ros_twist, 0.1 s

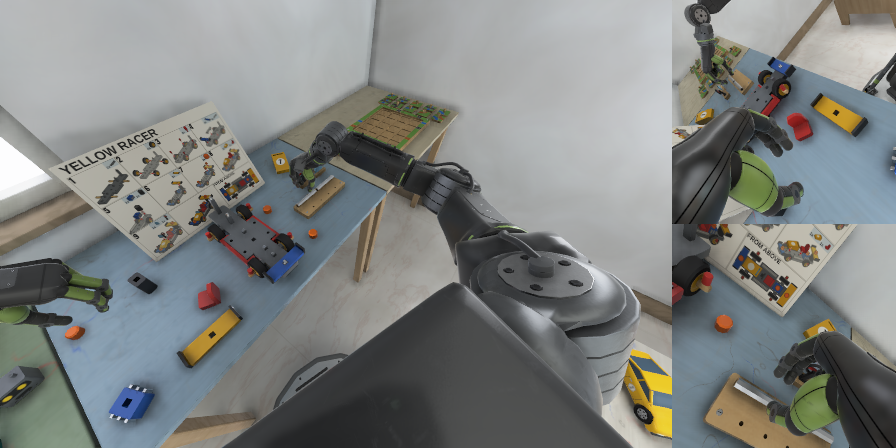R 609 -244 86, 0 0 -100, 93 36 0, 27, tips 15 26 124, 23 68 125, 6 68 125, -10 40 66, -21 39 59. L 426 269 180, 1 0 -100, -1 100 0, 38, tips 15 -20 124, 23 -73 126, 6 -73 125, -10 -40 66, -22 -39 59. Base. Camera 87 -39 582, 53 -33 -78, -53 -85 0

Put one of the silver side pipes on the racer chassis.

right_twist: {linear: {x: 0.002, y: -0.005, z: -0.011}, angular: {x: 0.00, y: 0.00, z: 0.00}}
right_gripper: {position: 0.027}
right_thumb: {thumb_x: 0.000, thumb_y: 0.000, thumb_z: 0.000}
right_index: {index_x: 0.000, index_y: 0.000, index_z: 0.000}
right_middle: {middle_x: 0.000, middle_y: 0.000, middle_z: 0.000}
right_ring: {ring_x: 0.000, ring_y: 0.000, ring_z: 0.000}
right_little: {little_x: 0.000, little_y: 0.000, little_z: 0.000}
left_twist: {linear: {x: 0.000, y: 0.000, z: 0.000}, angular: {x: 0.00, y: 0.00, z: 0.00}}
left_gripper: {position: 0.038}
left_thumb: {thumb_x: 0.000, thumb_y: 0.000, thumb_z: 0.000}
left_index: {index_x: 0.000, index_y: 0.000, index_z: 0.000}
left_middle: {middle_x: 0.000, middle_y: 0.000, middle_z: 0.000}
left_ring: {ring_x: 0.000, ring_y: 0.000, ring_z: 0.000}
left_little: {little_x: 0.000, little_y: 0.000, little_z: 0.000}
cmd_vel: {linear: {x: 0.000, y: 0.000}, angular: {z: 0.00}}
